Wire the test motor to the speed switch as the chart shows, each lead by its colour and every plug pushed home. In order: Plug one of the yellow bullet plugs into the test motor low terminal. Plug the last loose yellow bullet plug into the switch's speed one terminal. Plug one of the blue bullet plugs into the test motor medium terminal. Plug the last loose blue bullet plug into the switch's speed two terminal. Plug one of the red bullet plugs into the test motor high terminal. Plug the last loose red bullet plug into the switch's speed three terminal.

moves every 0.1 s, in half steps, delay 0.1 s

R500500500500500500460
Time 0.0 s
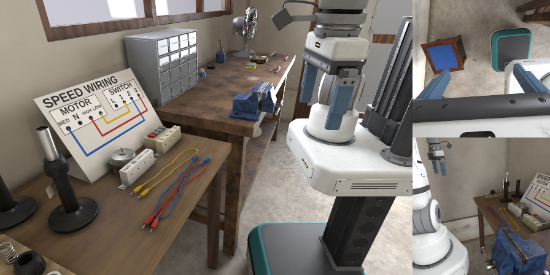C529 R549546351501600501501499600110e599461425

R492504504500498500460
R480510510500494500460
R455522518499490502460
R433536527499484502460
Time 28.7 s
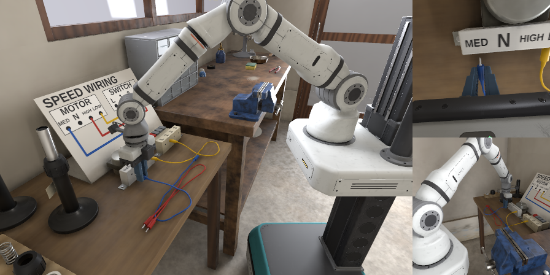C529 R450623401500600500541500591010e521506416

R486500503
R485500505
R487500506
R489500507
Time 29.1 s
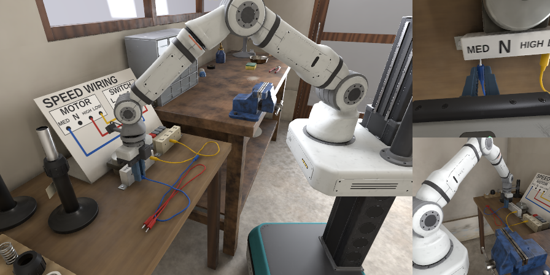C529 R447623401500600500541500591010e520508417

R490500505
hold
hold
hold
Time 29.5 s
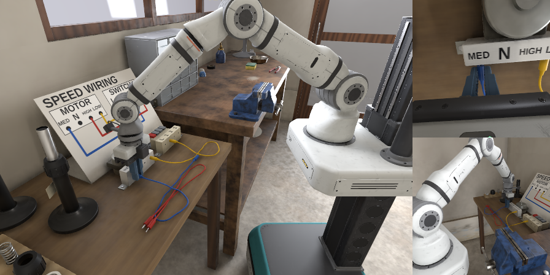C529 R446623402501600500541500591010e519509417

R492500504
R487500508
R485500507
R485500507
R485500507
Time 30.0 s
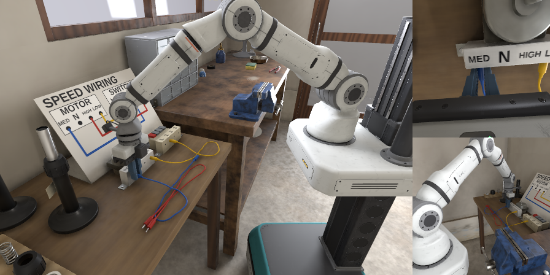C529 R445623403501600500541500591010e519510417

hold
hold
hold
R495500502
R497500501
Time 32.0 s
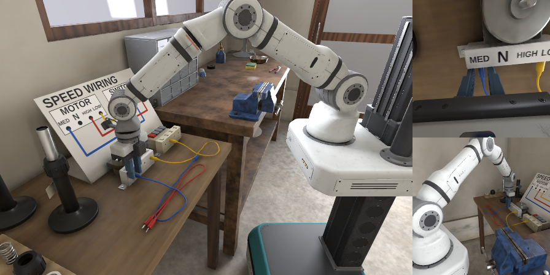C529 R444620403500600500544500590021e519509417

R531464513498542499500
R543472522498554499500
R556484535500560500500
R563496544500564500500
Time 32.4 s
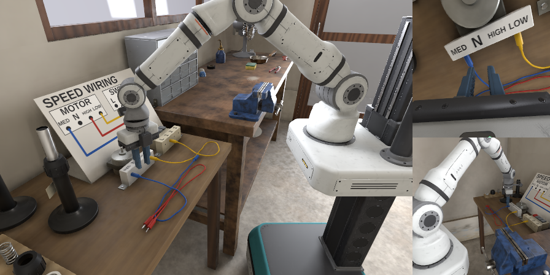C529 R451613407500600500572500569021e525501420

R568502548500566500500
R568504548501566498500
R568504548499564497500
R568504548498564499500
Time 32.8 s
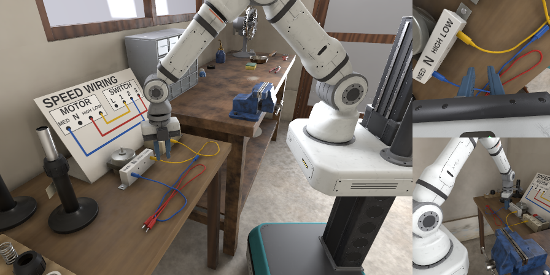C529 R466614417500600500596500527021e532491424

R570504548500566500500
R568504548501564498500
R559504542501556498500
R549502537500548500500
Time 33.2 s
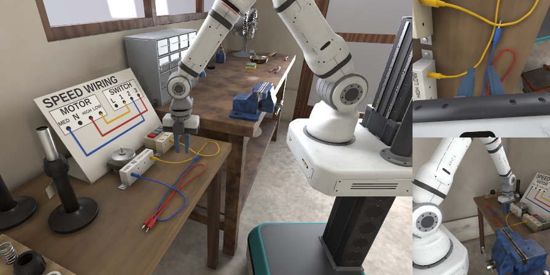C529 R481615427500600500598500478021e539484430

R535502525500534500500
R524502515500520500500
R511500506501510498500
hold
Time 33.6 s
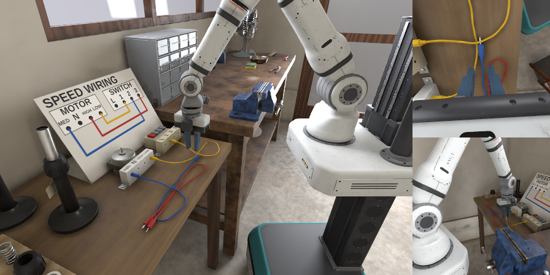C529 R488615432500600500590500456021e543481433

hold
hold
R498510495500500500489
R494520487
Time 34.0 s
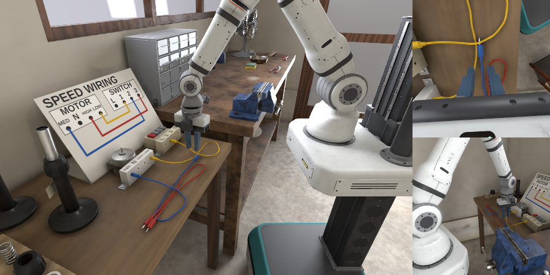C529 R488615432501600500590499456021e543481433

R490532480
R489540477
R493540485
R498536495
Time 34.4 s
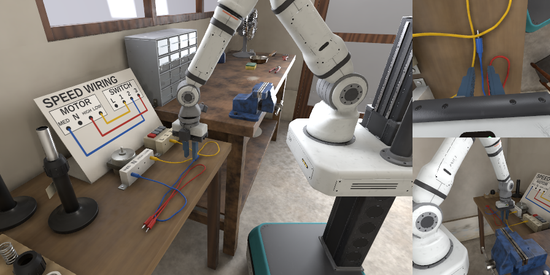C529 R486623428501600500590499456021e538485431

R500528500499500502500
R502522501
R502516501
R500510500500500500508
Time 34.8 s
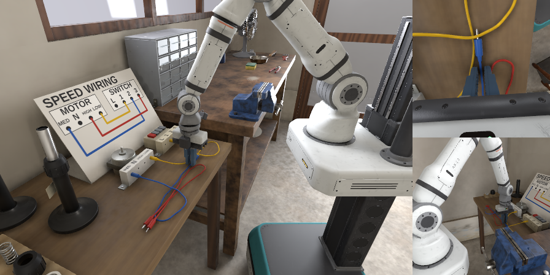C529 R486629428500600500590500456010e534489430

hold
hold
hold
hold
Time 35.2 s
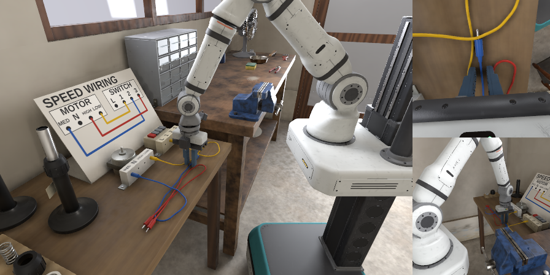C529 R486629428500600500590500456018e533490430

hold
R503502503
R506502508
R508502513
R510504519
R513504522
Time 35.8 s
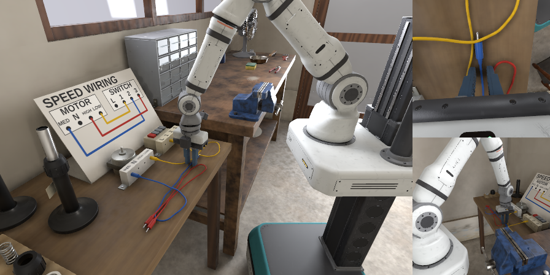C529 R486629429500600500590500456018e533489431

R515506524
R515506524
R517506525
R513506522
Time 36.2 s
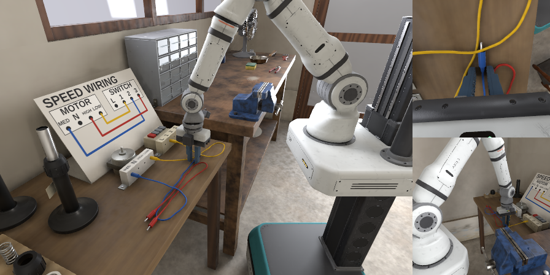C529 R489629433500600499590500456018e534489434

R509508516503500499482
hold
hold
hold
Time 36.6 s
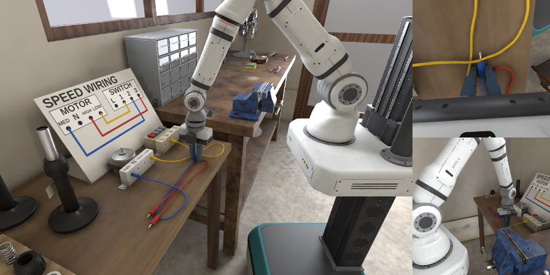C529 R491629436500600499590499456011e534488436

hold
hold
R495500496502498501500
R490490488502492501500
R487474478502476501500
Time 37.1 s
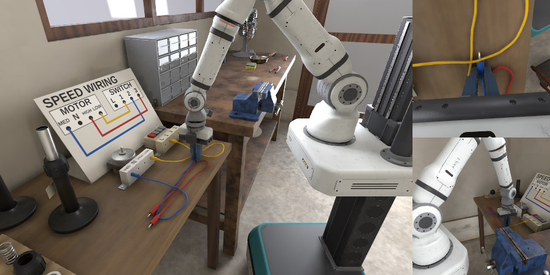C529 R490629436501600499590499456010e535488435

R489456477500460500500
R491448488500448500500
R494450506500440500500
R492462529500436500500
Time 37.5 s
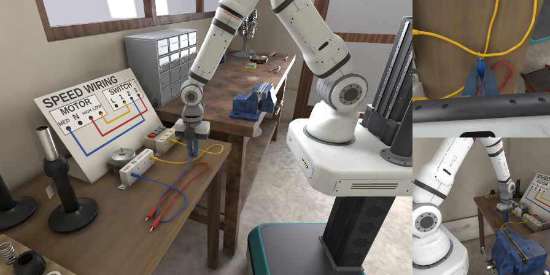C529 R488621432500600500598500482010e539484433

R489474547500434500500
R487486561500434500500
R486490569502434501500
R484490573503434499500
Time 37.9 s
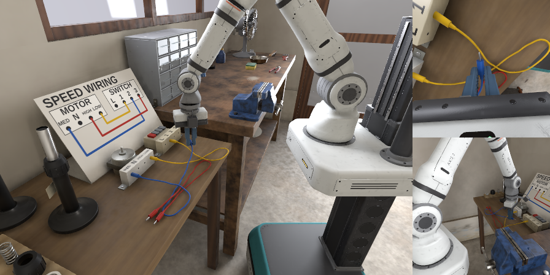C529 R485615441500600499595500532010e542482438

R483490570503434499500
R485500560502436501500
R487510548500438500500
R486526533500446500500
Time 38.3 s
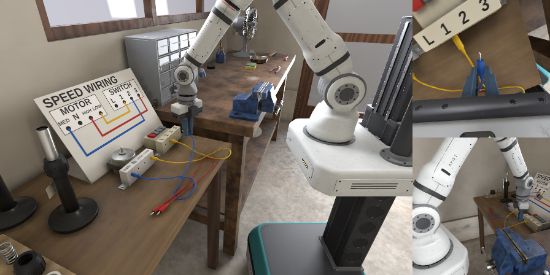C529 R482613456500600500568500573010e541483445

R485538518502458501500
R487534508502474501500
R490524505502488501500
R495512502
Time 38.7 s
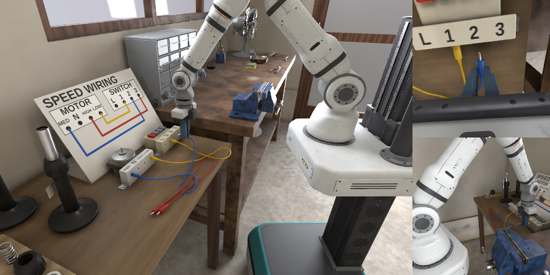C529 R478621461500600500541500591010e535489449

R498504499500500500500
hold
hold
R495500502
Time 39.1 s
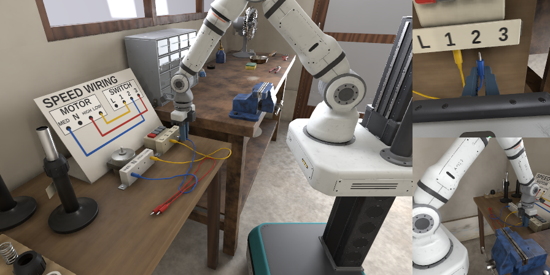C529 R478622461500600500540500591010e535490449

R490500503
R488500504
R487500506
R489500507
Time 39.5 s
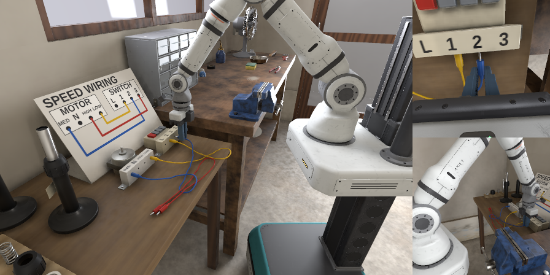C529 R476622462500600500541500591010e534490449

R490500505
hold
hold
hold
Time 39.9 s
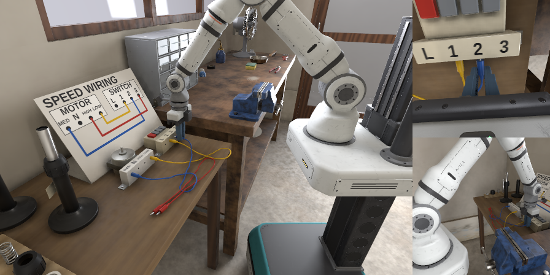C529 R475622462501600500540500591010e533492450

R492498506
R487498508
R485498507
R485498507
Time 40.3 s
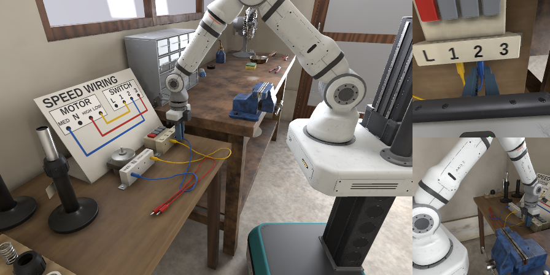C529 R474622463501600500540500592010e532492450

R485498507
hold
R492498506
hold
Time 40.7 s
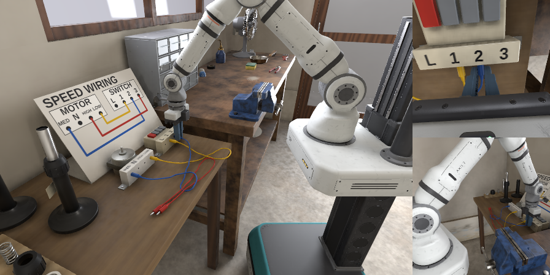C529 R472622463501600500540500591010e532493450

R497498503
R499498502
R502498501
R504498499
hold
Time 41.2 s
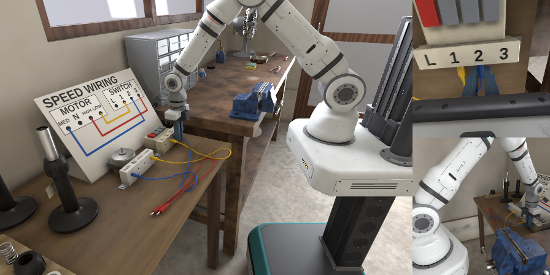C529 R472622463500600500540500591010e532493450

hold
R502498501
R500498500500500500515
R500498500500500500511
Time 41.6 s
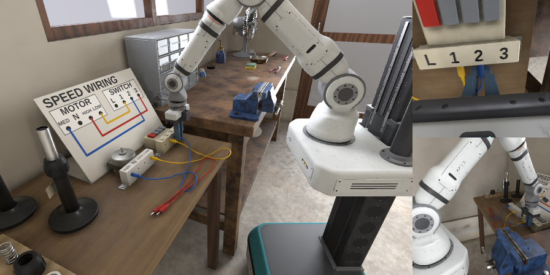C529 R472622463500600500540500591010e532492450

hold
hold
hold
hold
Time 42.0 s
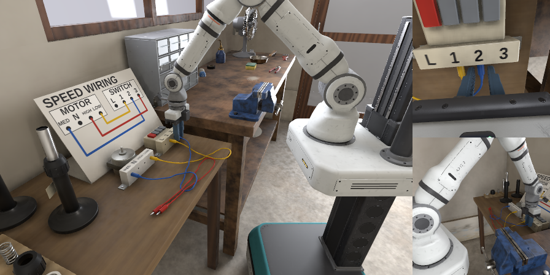C529 R472622463500600500540500591021e532492450

R502486501
R503470497500496500500
R506456483500484500500
R507454462500474500500
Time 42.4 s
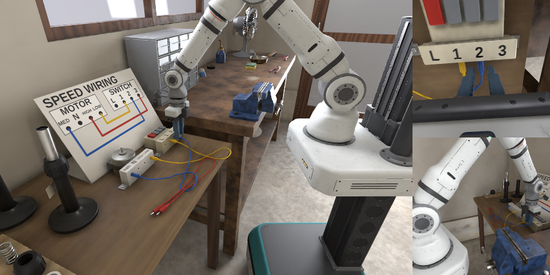C529 R473618463500600500538500593021e534491450

R502468435500466500500
R496488409500460500500
R493500395501456498500
R492504393500456500500
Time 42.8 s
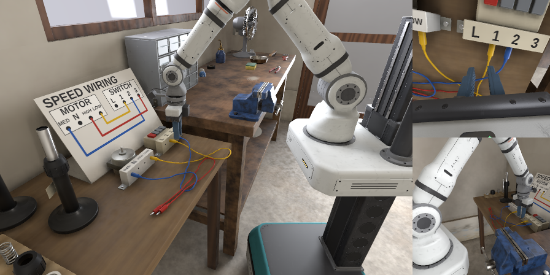C529 R473612447500600500511500599021e537486442

R490504392500458500500
R490504390498458499500
R490504390498458499500
R490504392500458500500
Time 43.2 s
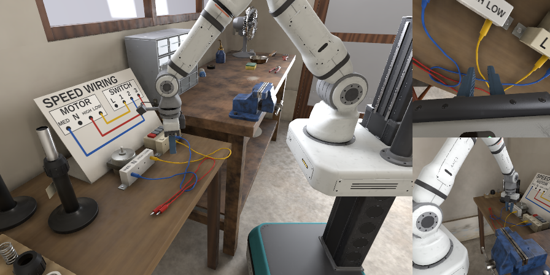C529 R471613420500600500475500597021e535488427

R490504392500456500500
R490504390498456499500
R492504391498458499500
R492504393499458502500
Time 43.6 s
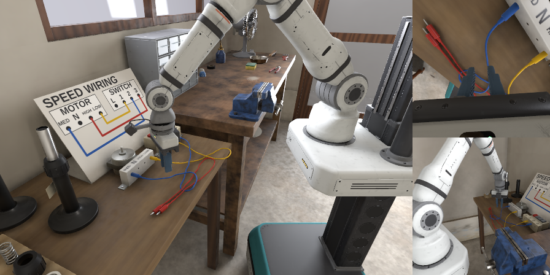C529 R469614399501600500448500585021e534490417

R491504395499460502500
R491502401500462500500
R493502423498470499500
R496502452498480499500
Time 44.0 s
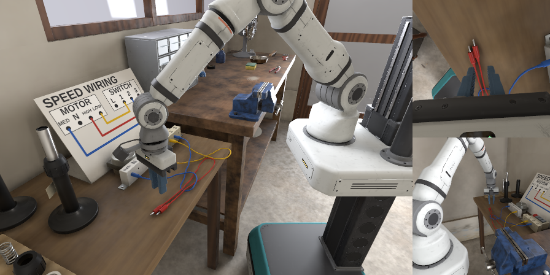C529 R467615377500600501425500566021e533496405

R499500478
hold
R500500500
hold
R498500499
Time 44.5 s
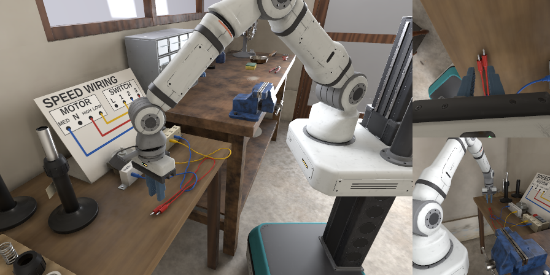C529 R467615373501600500421500562021e533498402

R493508495500498500500
R487520489
R478536484499496502500
R475546480
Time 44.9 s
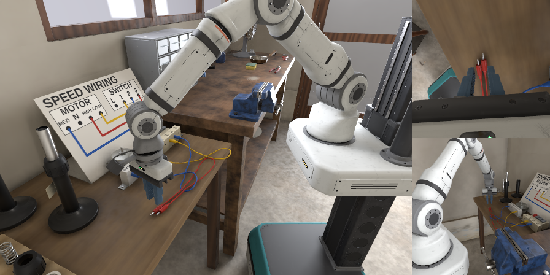C529 R464618371500600500421500561021e531500401

R481546487500498500500
R492542493
R499530497
R500516500
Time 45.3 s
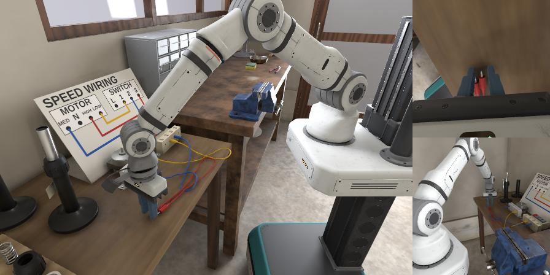C529 R461628368501600500420500560021e526508398

hold
hold
R500500500500500500479
hold
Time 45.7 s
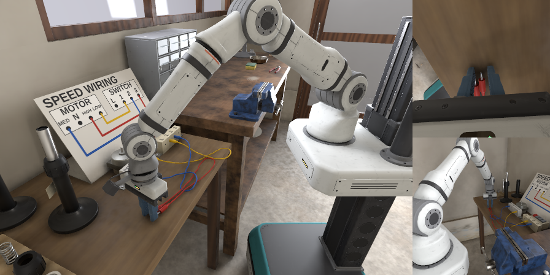C529 R461629369500600500420500560021e525510398

hold
hold
hold
hold
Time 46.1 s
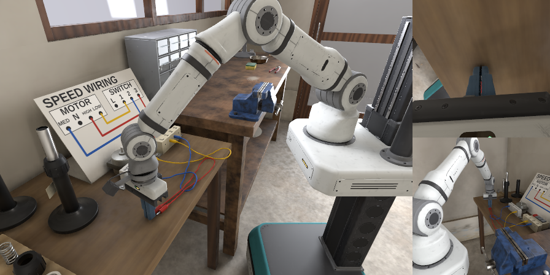C529 R461630369500600500420500560002e525510398

hold
R497498503500504500500
R491498507500510500500
R484500515500516500500
R480500520500520500500
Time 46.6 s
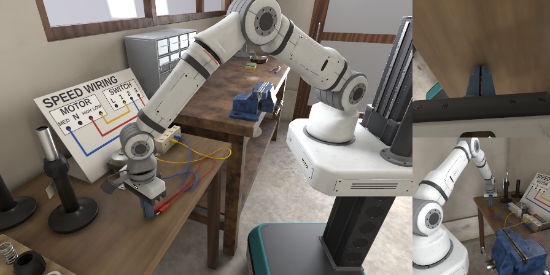C529 R459629370500600500424500565002e524510399

R483500517500518500500
R488500510500512500519
R494500504
R499500502499502502500
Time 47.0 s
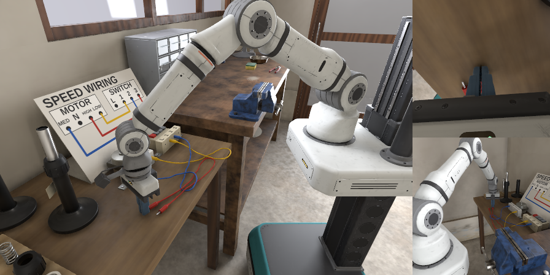C529 R456630373500600500430500572002e523512400

R500498500
R500498500500500500500
hold
hold
